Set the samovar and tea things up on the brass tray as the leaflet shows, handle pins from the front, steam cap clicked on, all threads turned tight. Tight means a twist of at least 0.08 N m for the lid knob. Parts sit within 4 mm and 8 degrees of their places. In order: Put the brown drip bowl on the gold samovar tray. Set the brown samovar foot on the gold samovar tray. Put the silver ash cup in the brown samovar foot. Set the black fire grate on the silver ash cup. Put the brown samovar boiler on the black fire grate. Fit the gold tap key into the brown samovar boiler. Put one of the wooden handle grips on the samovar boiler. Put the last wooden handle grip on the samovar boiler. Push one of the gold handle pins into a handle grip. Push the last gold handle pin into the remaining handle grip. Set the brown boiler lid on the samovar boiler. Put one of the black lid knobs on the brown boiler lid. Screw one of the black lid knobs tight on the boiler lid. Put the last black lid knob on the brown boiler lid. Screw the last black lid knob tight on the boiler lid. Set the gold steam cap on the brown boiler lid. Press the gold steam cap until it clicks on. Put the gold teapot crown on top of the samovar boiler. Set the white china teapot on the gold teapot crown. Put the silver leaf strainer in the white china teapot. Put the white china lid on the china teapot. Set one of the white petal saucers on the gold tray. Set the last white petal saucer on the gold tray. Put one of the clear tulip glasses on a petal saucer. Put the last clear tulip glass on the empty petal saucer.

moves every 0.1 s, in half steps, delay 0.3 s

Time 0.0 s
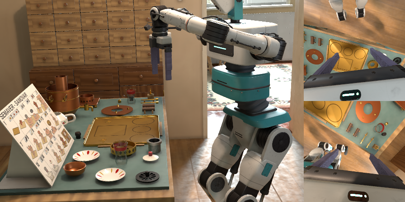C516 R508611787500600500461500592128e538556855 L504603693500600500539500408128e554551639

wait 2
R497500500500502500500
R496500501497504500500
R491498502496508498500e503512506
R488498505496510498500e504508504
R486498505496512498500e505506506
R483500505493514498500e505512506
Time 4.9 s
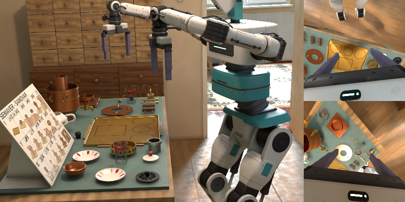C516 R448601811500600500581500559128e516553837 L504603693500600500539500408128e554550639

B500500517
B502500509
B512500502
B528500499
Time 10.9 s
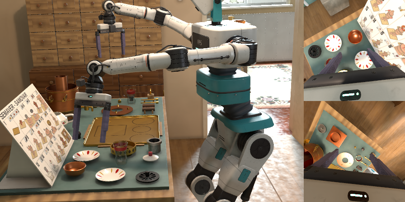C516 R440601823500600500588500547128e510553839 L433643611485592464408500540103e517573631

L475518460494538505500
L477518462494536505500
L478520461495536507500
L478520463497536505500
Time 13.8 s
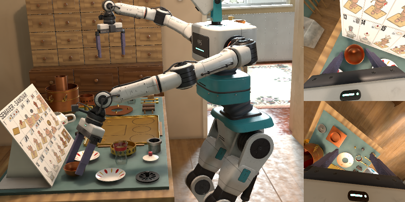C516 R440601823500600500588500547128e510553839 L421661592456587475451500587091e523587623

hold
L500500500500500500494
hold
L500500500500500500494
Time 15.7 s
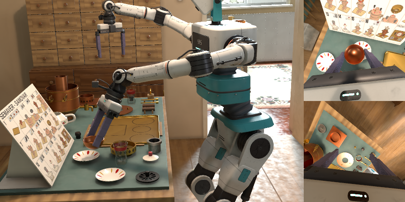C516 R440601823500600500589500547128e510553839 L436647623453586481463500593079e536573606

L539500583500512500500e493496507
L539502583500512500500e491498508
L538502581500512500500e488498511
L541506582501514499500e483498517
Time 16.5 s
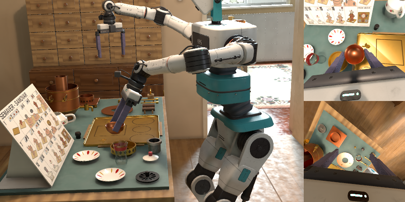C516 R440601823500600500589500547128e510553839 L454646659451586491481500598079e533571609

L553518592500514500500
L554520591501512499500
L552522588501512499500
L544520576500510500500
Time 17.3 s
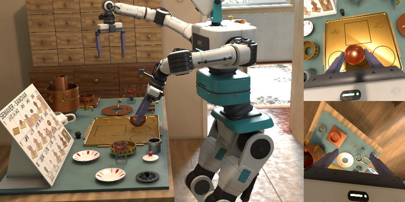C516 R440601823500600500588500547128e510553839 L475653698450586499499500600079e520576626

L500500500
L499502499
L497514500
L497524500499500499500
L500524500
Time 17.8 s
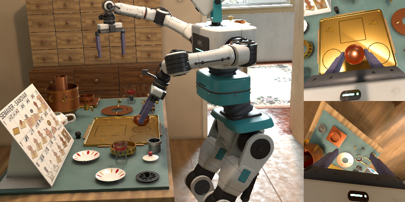C516 R440601823500600500588500547128e510553839 L478655702450586501501500600079e518577629

L500518500500500500516
L500512500
hold
hold
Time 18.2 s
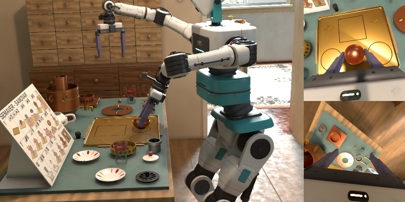C516 R440601823500600500588500547128e510553839 L478659702450587500501500600079e518579630

hold
hold
hold
hold
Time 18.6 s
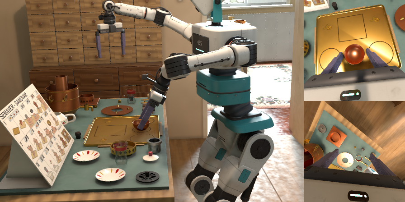C516 R440601823500600500588500547128e510553839 L478660702450587500501500600095e518580630

L499472499
L498446491
L491444460500500497500
L484454423499500493500
L486466400500500494500
L493474393502500496500
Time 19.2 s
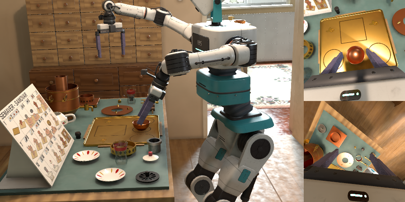C516 R440601823500600500588500547128e510553839 L477653700450587500501500600095e518577629

L496480391499500496500
L496480391499500496500
L496480391499500493500
L496476391500500492500
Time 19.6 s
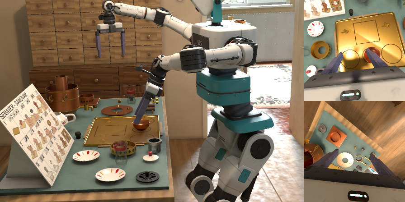C516 R440601823500600500588500547128e510553839 L475646679454589501501499600095e530571612

L493470393499500490500
L493466393498500489500e552486475
L493464396498500486500e541484482
L492466398499500484500e530484489
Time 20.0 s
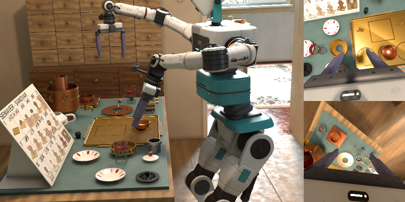C516 R440601823500600500588500547128e510553839 L474641655459591501501499600095e548568598

L489470410499500484500
L490478429499500484500
L494488460
L498496486
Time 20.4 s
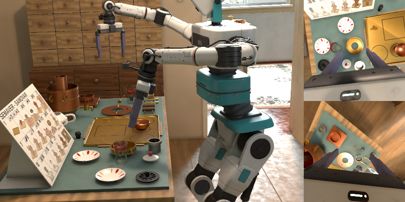C516 R440601823500600500589500547128e510553839 L472633632468595501501499600095e558565594

hold
hold
B500500501
B500500510
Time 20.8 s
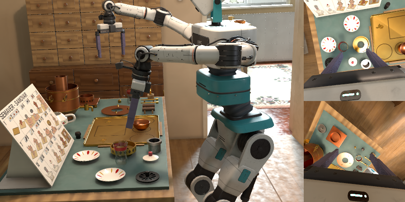C516 R440601823500600500588500547128e510553839 L471631625474596501501499600095e558565594

B500500527
R499500496 B500500545
L502500496 B500500557
B500500561
R500500500 B500500557
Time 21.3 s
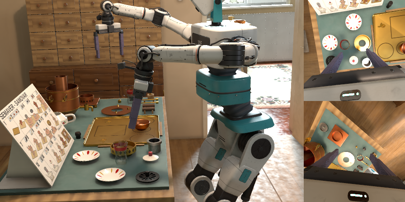C516 R436601818500600500587500550128e506553836 L475631621474596500498500600095e562565593

B500500546
B500500530
R500500503 L500500503 B500500512
R500500506 L497500503
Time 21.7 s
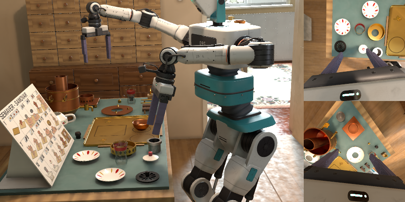C516 R422601790500600500577500564128e488553821 L495631603474596495480499598095e586565591

L497500503
hold
hold
hold
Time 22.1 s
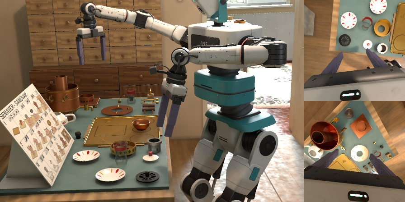C516 R419601782500600500573500568128e483553816 L502631599474596494475499597095e594565591

hold
R493526519500508500480
R488552540500514500500
R486570556500522500500
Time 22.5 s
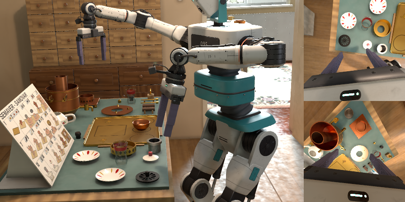C516 R419601782500600500573500568128e483553816 L502631599474596494475500597095e593565591

R483576559500528500500
R480578558500532500500
R477578558500532500500
R471580555499530501500
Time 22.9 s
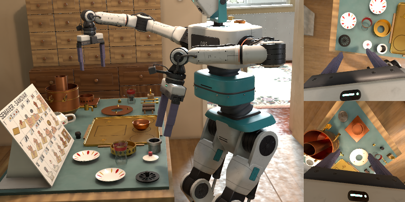C516 R417613791500600500581500558108e484558819 L502631599474596494475500597095e593565591

R468582548500528503500
R462584542501524501500
R460582536501520501500
R464572529501514501500
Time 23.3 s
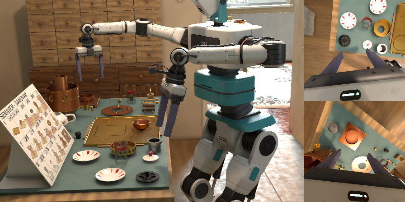C516 R411630803500600499593500538108e484564821 L502631599474596494475500597095e593565591

R471556521501510501500
R482530510
hold
R499500501
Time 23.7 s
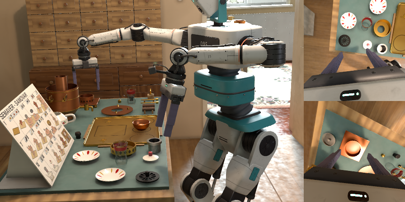C516 R403647811500600500597500525108e479570814 L502631599474596494475500597095e593565591

R500500500500502500500
R500500500
hold
R500502500
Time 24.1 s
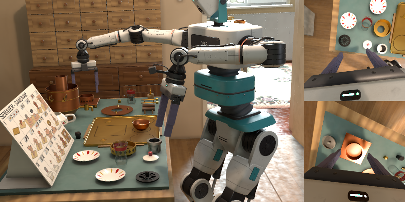C516 R402650812500600500597500523108e477572811 L502631599474596494475500597095e593565591

R500518500500496500500
R499536501500494500500
R499542501500494500500
R499538499500496500500
R500522500
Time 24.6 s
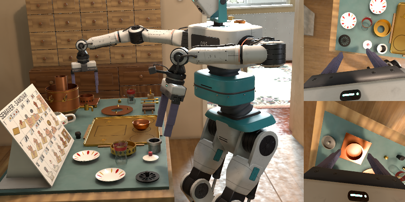C516 R402651811500600500597500523108e476573811 L502631599474596494475500597095e593565591

hold
hold
R500500500500498500465
R500500500
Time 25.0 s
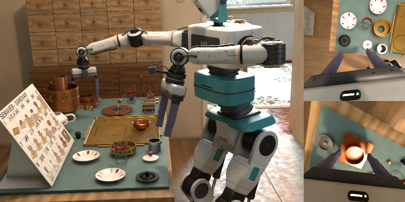C516 R402659812500600500596499526108e475576809 L502631599474596494475500597095e593565591

hold
hold
hold
hold
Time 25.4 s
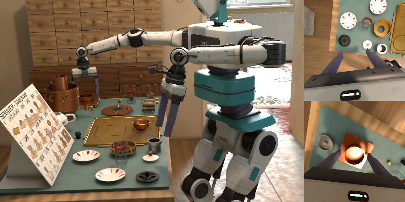C516 R402659812500600500596500527108e475576809 L502631599474596494475500597095e593565591

hold
hold
R500490500500500500492e503488503 Le500502500
R501480499500502500500e505484506
R508474491499506501500e510480518
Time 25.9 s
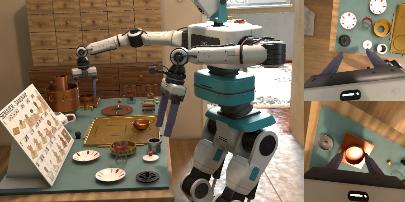C516 R402659812500600500596500527080e475576809 L502631599474596494475500597095e593565591

R517476480499510501500
R523474472500514500500
R527472465500518500500
R532474461500520500500
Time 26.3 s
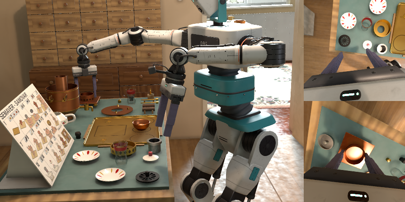C516 R403656810500600500597500524080e476573811 L501631599474596494475500597095e593565591

R534474457500520500500e520498528
R534474454499522499500e517500522
R535474452499522499500
R535474450497522500500
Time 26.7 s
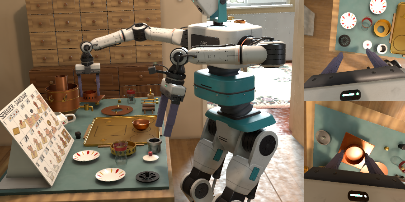C516 R409651803500600501599500511080e481570818 L502631599474596494475500597095e593565591

R534474451499522501500
R531476454500520500500
R531478456499518499500
R528478456499518499500
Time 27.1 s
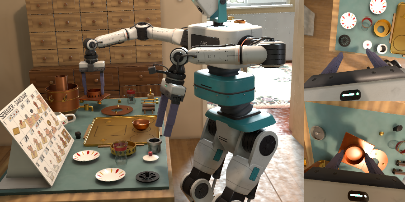C516 R417646792500600500600500494080e485569822 L502631599474596494475500597095e593565591

R526478458500518500500
R528480456500518500500
R528480456500518500500
R528478456499518499500
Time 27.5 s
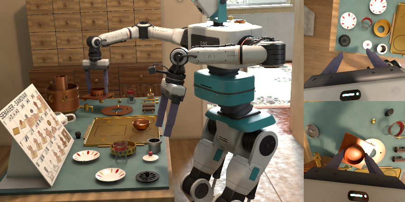C516 R423642783500600500598500480080e486569824 L502631599474596494475500597095e593565591

R527478455499518499500e495486491
R525482453500520500500e492486488
R525484453500520500500e491488487
R525484453500518500500e489490485
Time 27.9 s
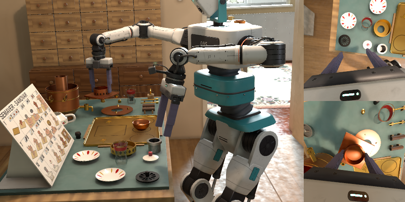C516 R429639773500600500594500466080e485568823 L502631599474596494475500597095e593565591

R522486453500518500500e488486481
R521488452500518500500
R520488450500520500500
R519488446499520501500
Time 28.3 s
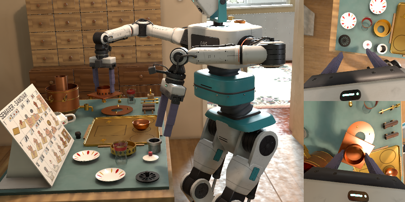C516 R434636763500600500588500453080e484565820 L502631599474596494475500597095e593565591

R517492441499520501500
R512498436499524499500
R508504428499526499500
R507512418500528500500
